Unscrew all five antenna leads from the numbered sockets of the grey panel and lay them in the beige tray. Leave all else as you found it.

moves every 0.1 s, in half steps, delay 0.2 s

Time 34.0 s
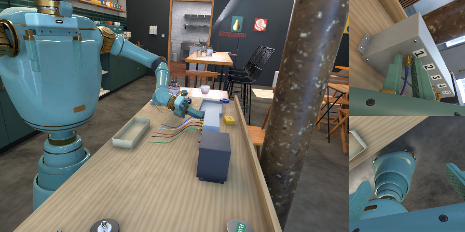C520 R424525399501600500450501414110e364486363 L537582477587530462486440421016e483537562

L499498504615498480500
L500496502613498479500
L500498502613498479500
L498496502611498479500e495510417
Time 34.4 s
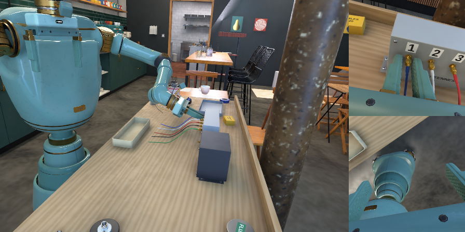C520 R424525399501600500450501414110e364486363 L537583477592538488483510402016e487535551

L498496502590500482500
L498496502562500487495
L498498502534498493500
L500498500511498496497
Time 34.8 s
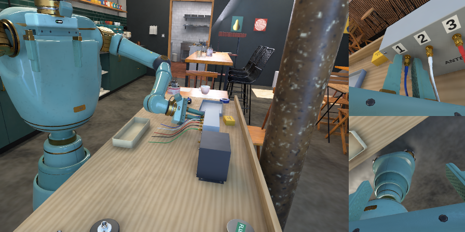C520 R424525399501600500450501414110e364485363 L537582478596524513489578438016e486536535

L500500500
L500498500500500500497
hold
L500498500496500501500
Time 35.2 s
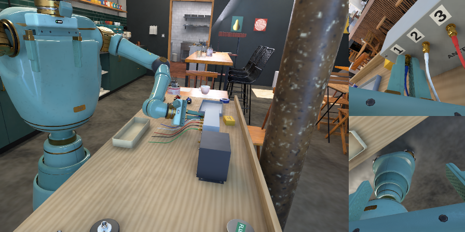C520 R424525399501600500450501414110e364486363 L537582478597519517492587451008e485538531

L500500500475500503500
L500500500451500508500
L500502500423500514500e509484551
L500502500400500519500
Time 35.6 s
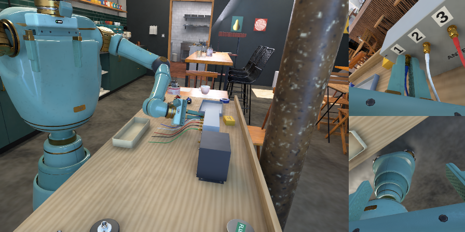C520 R424525399501600500450501414110e364486363 L537582478596523515490580440008e486537535

L500502498389500521500
L500502498389498521500
L500502498387498523500e487502579
L500500498387498523500
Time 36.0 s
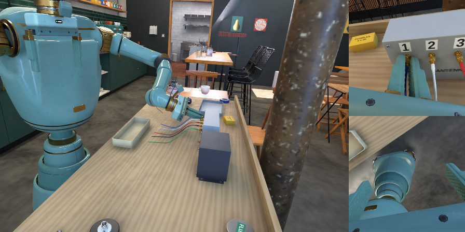C520 R423525400501600500450501414110e364486363 L537583477593536494483528406008e487535547

L500500498387498523500
L500498498391498522500
L500498498414498518500e479528532
L500498498437498515508
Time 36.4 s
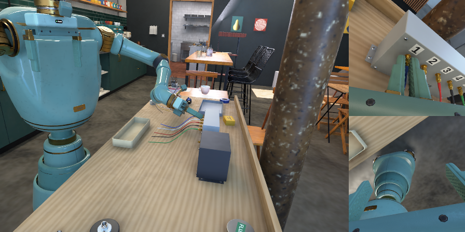C520 R423525400501600500450501414110e364485363 L537582477587531463485445418008e483537563

L500500498465498509500
hold
hold
hold
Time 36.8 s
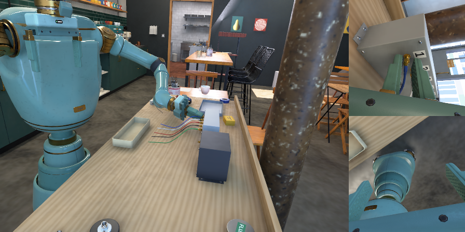C520 R424525399501600500450501414110e364486363 L537582476585518451492412454016e479543568

hold
hold
L500498502524500495500
L500498502549500490500
L500500502579500484500
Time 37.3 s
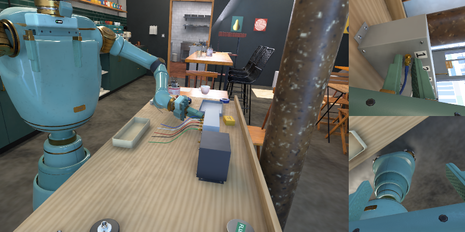C520 R424525399501600500450501414110e364486363 L537582476585518451492412454016e479543568

L500500502600500481500e529466451
L500500502611500479500
L500500502613500479500
L499502504613498479500e518492418
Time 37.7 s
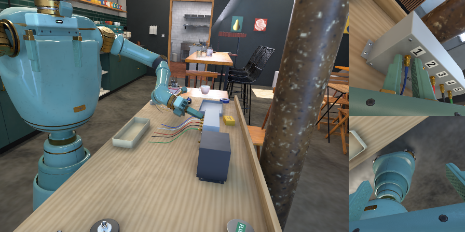C520 R424525399501600500450501414110e364485363 L537582477589534468484458411016e485536559

L499498504613498479500
L500496502613498477500
L500496502609498478500
L498496502590498482500e492512433
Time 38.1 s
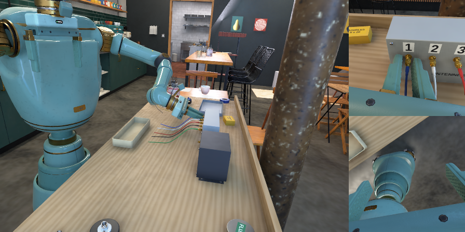C520 R424525399501600500450501414110e364486363 L537583477593536496483532407016e487535546

L498498502564498487495
L498498502534500493500
L498500500511500498497
hold
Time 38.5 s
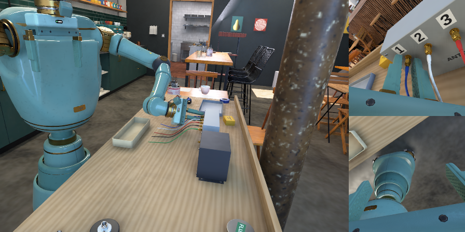C520 R424525399501600500450501414110e364485363 L537582478597520516491584447010e486537532

L500498500498500500497
hold
L500498500496500501500
L500498500476500505500
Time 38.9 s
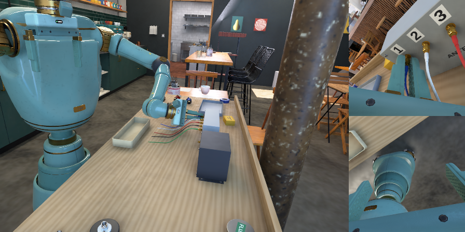C520 R424525399501600500450501414110e364486363 L536582478597519517492587451008e485538531

L500500500451500508500
L502500500423500514500
L502500500400500519500e508484569
L500500498389498521500
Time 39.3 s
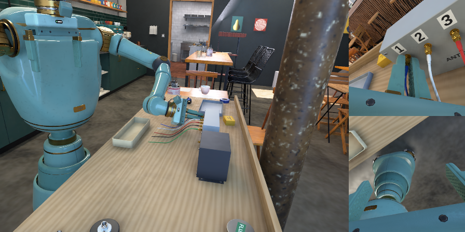C520 R424525399501600500450501414110e364486363 L537583478596525513489576436008e486537535

L500500498389498521500
L500500498387498521500
L500498498389498521500e482510572
L500498498389498523500
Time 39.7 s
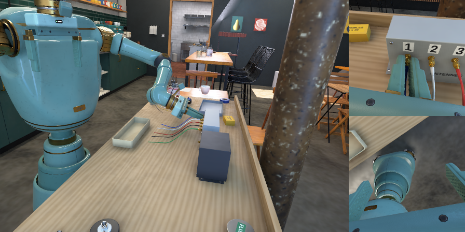C520 R423525400501600500450501414110e364486363 L537583477591538486482507402008e486535551

L500496498393498522500
L500496498412496518500
L500496498435496515508e482524517
L500498498466498507500
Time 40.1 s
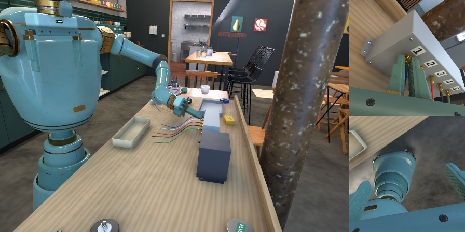C520 R423525400501600500450501414110e364486363 L537582477586527457487431429008e481539566

hold
L500502502
L500500502504500501500
L500500502523500497500
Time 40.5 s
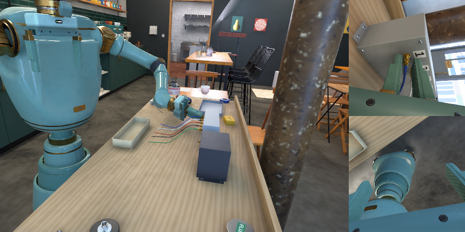C520 R424525399501600500450501414110e364486363 L537582476585518451491412454016e479543568

L500500502547500490500
L500502502577500484500
L500502502600498481500e529466451
L500500502611498479500
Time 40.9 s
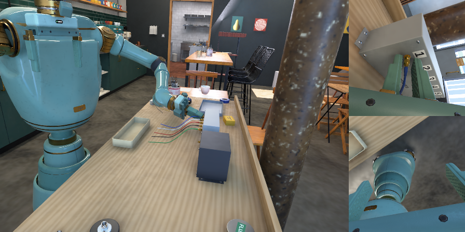C520 R424525399501600500450501414110e364486363 L537582477586523454489421439016e480540567

L500500502613500479500
L499500504612500481500
L499498504615498480500e513498413
L500498502613498477500
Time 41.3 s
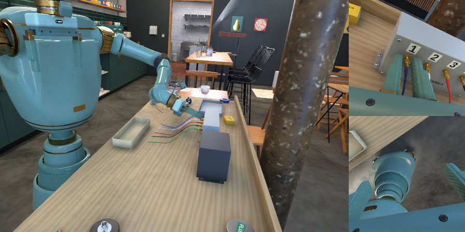C520 R424525399501600500450501414110e364485363 L537583477591538484482500402016e486535551

L500496502607498478500
L498496502590498482500
L498498502564500487495
L498498502534500493500e495500474
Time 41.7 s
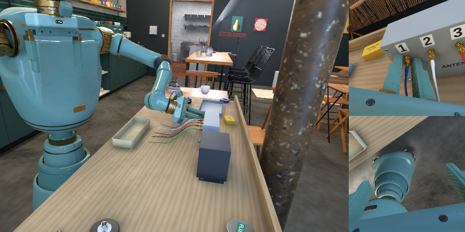C520 R424525399501600500450501414110e364486363 L537582478596528509487567427016e487536538

L498498500511500498497
hold
L500498500496500501497
L500498500477500503500
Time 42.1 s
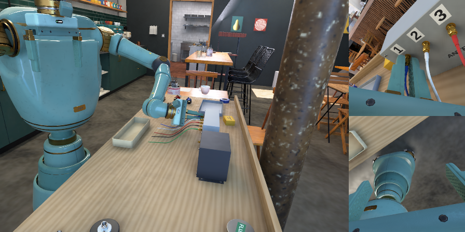C520 R424525399501600500450501414110e364485363 L537582478597519517491587451008e486537531

L500498500451500508500
L500500500421500514500
L500500500400498519500
L500500498389498521500e503490580
